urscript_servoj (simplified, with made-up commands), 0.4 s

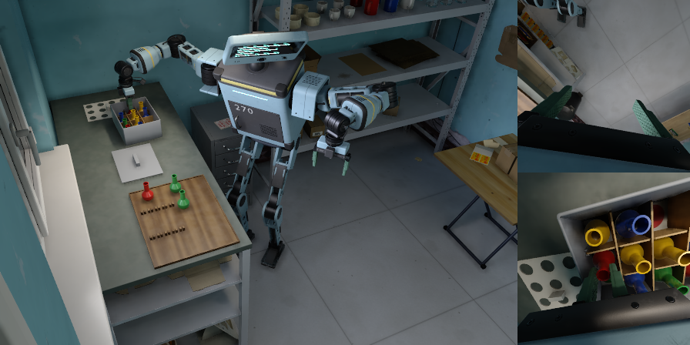R joints 110 124 -96 102 90 -82 15, 167 -685 88, 0 -1 -100, 59 80 0, 22. L joints 20 111 12 112 113 -90 25, 378 456 262, 0 0 -100, 0 100 0, 110. Torso joints 440. Base. Camera 1763 779 1376, -70 -32 -64, -43 90 3
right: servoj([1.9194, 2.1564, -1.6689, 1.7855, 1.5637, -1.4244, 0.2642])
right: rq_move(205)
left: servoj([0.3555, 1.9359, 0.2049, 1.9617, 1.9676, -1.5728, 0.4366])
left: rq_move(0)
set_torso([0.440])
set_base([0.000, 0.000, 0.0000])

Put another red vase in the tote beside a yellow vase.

right: rq_move(170)
